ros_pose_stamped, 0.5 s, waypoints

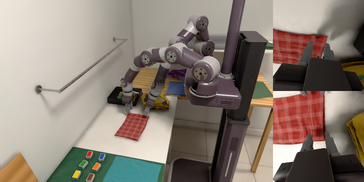R 396 -3 812, 36 4 -93, 3 -100 -3, 35. L 518 -6 811, -1 0 -100, -7 -100 0, 32. Base. Camera 128 1053 1565, 26 -84 -48, -96 -27 -5
right_pose: {position: {x: 0.3961, y: -0.0027, z: 0.8120}, orientation: {x: -0.982, y: -0.011, z: -0.186, w: 0.019}}
right_gripper: {position: 0.0348}
left_pose: {position: {x: 0.5185, y: -0.0065, z: 0.8111}, orientation: {x: -0.999, y: 0.035, z: 0.004, w: 0.002}}
left_gripper: {position: 0.0317}
base: {forward: 0.0000, left: 0.0000, turn_left: 0.000}

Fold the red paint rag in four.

right_pose: {position: {x: 0.3891, y: 0.0010, z: 0.7827}, orientation: {x: -0.979, y: 0.009, z: -0.205, w: 0.004}}
left_pose: {position: {x: 0.5214, y: -0.0118, z: 0.7809}, orientation: {x: -0.999, y: 0.036, z: 0.004, w: 0.017}}
